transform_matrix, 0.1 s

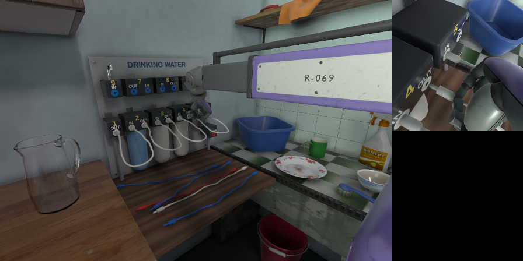R 814 -123 242, 38 26 -89, 7 -96 -26, 0, tips 17 40 104, 20 54 103, 7 33 70, -8 28 64, -17 31 57. Base. Camera 128 370 462, 77 -56 -31, -60 -80 -3
matrix: 0.922 0.067 0.382 0.814 -0.039 -0.964 0.263 -0.123 0.386 -0.257 -0.886 0.242; gripper: 0.000; thumb: 0.017 0.040 0.104; index: 0.020 0.054 0.103; middle: 0.007 0.033 0.070; ring: -0.008 0.028 0.064; little: -0.017 0.031 0.057
base: 0.000 0.000 0.000

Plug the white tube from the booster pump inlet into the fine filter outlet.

matrix: 0.924 0.075 0.375 0.822 -0.031 -0.963 0.267 -0.124 0.381 -0.258 -0.888 0.242; thumb: 0.021 0.062 0.085; index: 0.025 0.033 0.083; ring: -0.008 0.028 0.063; little: -0.016 0.031 0.057
